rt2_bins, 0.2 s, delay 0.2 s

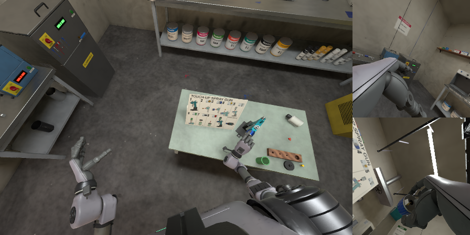R 230 -528 195, 43 -90 2, 23 13 96, 33, tips 15 14 125, 23 80 126, 5 44 65, -12 42 57, -28 40 52. L 383 286 451, 78 -52 -36, -61 -76 -22, 96, tips 15 12 123, 26 -105 124, 5 -106 125, -16 -106 122, -40 -102 103. Base. Head -18 69. Camera 213 -17 958, 34 -11 -93, -31 -95 0

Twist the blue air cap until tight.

0 129 128 129 90 203 120 165 128 128 128 128 127 128 128 128 129 128 128 129 128 128 129 128 128 128 128 128 128 0 128 128 128 128 128 128 128 128 128 128 128 128 128 128 128 128 128 128 128 128
